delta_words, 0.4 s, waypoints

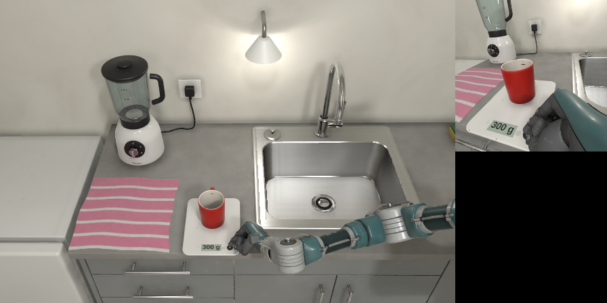R -8 1049 763, -69 71 9, 1 -12 99, 0, tips 21 45 81, 17 48 125, 6 43 74, -10 40 67, -22 39 60. Camera 1998, -1 67 74, 100 2 0

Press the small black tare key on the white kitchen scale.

R down 16 tipaway 0t501500500i500500500m500500500r500500500l500500500
